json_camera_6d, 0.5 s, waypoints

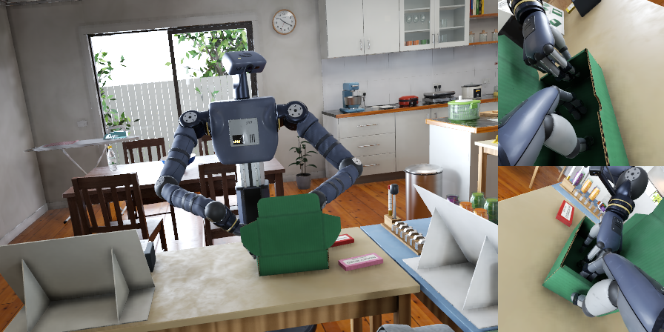R 32 314 1453, 24 95 19, 97 -23 -3, 4, tips 16 35 124, 24 54 124, 7 55 123, -10 43 55, -22 41 51. L 149 325 1461, 9 98 19, 94 -14 30, 37, tips 14 -20 124, 24 -74 126, 6 -70 125, -10 -41 65, -21 -39 60. Base. Camera 659, -9 -97 -21
{"right": {"position": [0.032, 0.314, 1.453], "rotation": [-0.016, -0.196, 0.980, 0.972, -0.235, -0.031], "gripper": 0.004, "thumb": [0.016, 0.035, 0.124], "index": [0.024, 0.054, 0.124], "middle": [0.007, 0.055, 0.123], "ring": [-0.010, 0.043, 0.055], "little": [-0.022, 0.041, 0.051]}, "left": {"position": [0.149, 0.325, 1.461], "rotation": [-0.319, -0.151, 0.936, 0.943, -0.145, 0.299], "gripper": 0.037, "thumb": [0.014, -0.020, 0.124], "index": [0.024, -0.074, 0.126], "middle": [0.006, -0.070, 0.125], "ring": [-0.010, -0.041, 0.065], "little": [-0.021, -0.039, 0.060]}, "base": [0.000, 0.000, 0.000]}

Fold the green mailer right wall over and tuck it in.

{"right": {"position": [0.034, 0.333, 1.457], "rotation": [-0.017, -0.219, 0.976, 0.974, -0.226, -0.033], "gripper": 0.016, "thumb": [0.016, 0.028, 0.124], "index": [0.024, 0.062, 0.125], "middle": [0.007, 0.062, 0.124], "ring": [-0.010, 0.043, 0.057], "little": [-0.021, 0.042, 0.052]}, "left": {"position": [0.154, 0.346, 1.469], "rotation": [-0.315, -0.163, 0.935, 0.943, -0.170, 0.288], "gripper": 0.031, "thumb": [0.015, -0.024, 0.124], "index": [0.025, -0.072, 0.126], "middle": [0.006, -0.070, 0.125], "ring": [-0.010, -0.041, 0.065], "little": [-0.021, -0.039, 0.059]}, "base": [0.000, 0.000, 0.000]}
